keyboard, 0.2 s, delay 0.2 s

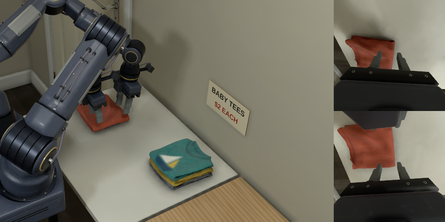R -179 1081 1406, 8 99 12, 54 6 -84, 44. L -91 1081 1463, -16 99 -3, 54 6 -84, 43. Base. Camera 1152, 4 60 80, 100 -6 0

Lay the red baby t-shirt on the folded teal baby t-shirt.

-
